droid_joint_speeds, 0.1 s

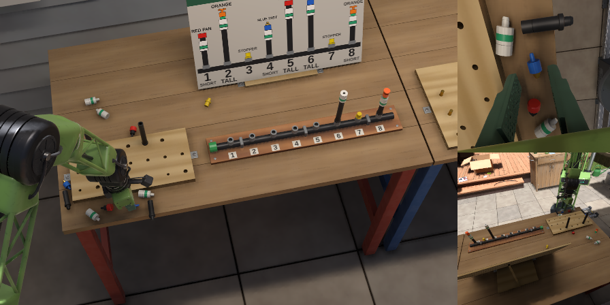R joints -1 40 120 -18 15 -113, 762 -5 38, 9 -8 -99, -75 -66 -2, 34. Torso joints 641. Base. Camera 136 -607 1736, 45 21 -87, 40 -92 -1

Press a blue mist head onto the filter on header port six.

[-0.01, 0.01, 0.00, -0.08, 0.02, 0.04, 0.67, 0.000, 0.000, 0.000, 0.00]
